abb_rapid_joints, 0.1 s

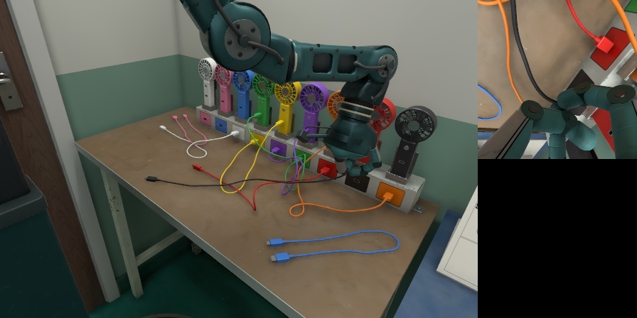R joints 30 26 60 -11 -103 -31, 465 -222 74, 33 0 -94, 94 0 33, 15, tips 0 30 104, 8 5 135, -8 5 133. Torso joints 831. Base. Camera -111 -419 439, 64 58 -50, 68 -73 1
MoveAbsJ [30.5,25.5,59.7,-10.6,-103.2,-31.2], vmax, fine, tool0;
g_MoveTo 15.4;
Set_thumb [0.0,29.5,104.5];
Set_index [8.1,4.7,134.5];
Set_middle [-7.9,4.6,133.4];
Set_torso [830.6];
Set_base [0.0,0.0,0.0];

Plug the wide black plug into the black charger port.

MoveAbsJ [30.5,25.4,59.9,-10.6,-103.3,-31.2], vmax, fine, tool0;
g_MoveTo 0.3;
Set_thumb [0.0,29.4,105.0];
Set_index [-4.0,-2.4,123.7];
Set_middle [4.7,-2.2,121.6];
Set_base [0.3,0.0,0.0];
